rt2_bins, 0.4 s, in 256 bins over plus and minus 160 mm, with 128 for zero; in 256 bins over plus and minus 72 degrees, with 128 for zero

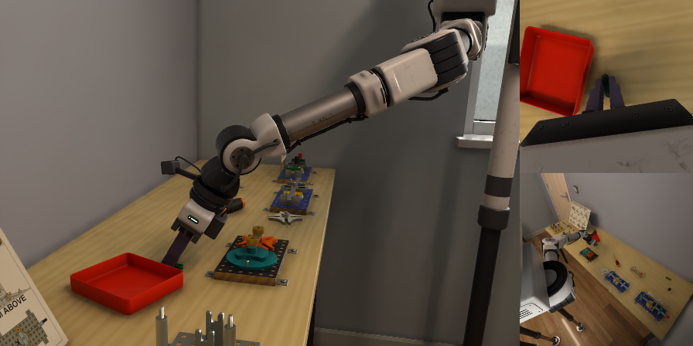R 588 620 17, 46 18 -87, 36 -93 -1, 11. Base. Camera 108 1233 350, 45 -87 -23, -89 -46 3

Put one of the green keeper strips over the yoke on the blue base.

0 127 125 137 128 128 128 255 128 128 128
